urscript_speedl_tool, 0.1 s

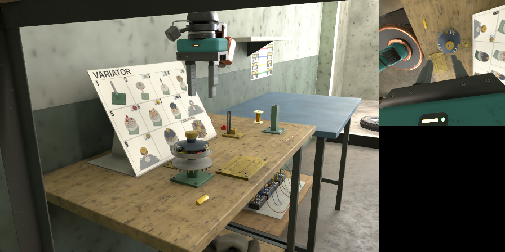R 27 114 731, 0 100 0, -82 0 57, 45. Camera 344, -1 26 97, 100 2 0

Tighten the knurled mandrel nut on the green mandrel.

halt
